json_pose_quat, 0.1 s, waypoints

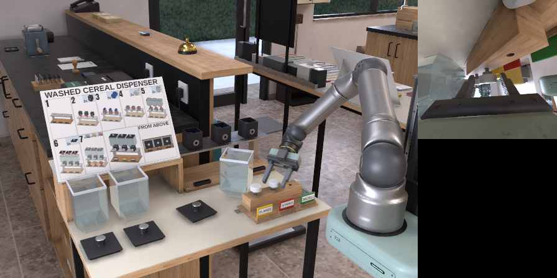R 65 -417 78, 71 41 -57, -51 86 0, 58. Base. Camera 922 714 809, -43 -82 -38, -88 47 0
{"arm": {"position": [0.065, -0.417, 0.078], "rotation": [0.449, -0.233, 0.854, 0.120], "gripper": 0.058}, "base": [0.000, 0.000, 0.000]}

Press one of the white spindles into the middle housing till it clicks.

{}
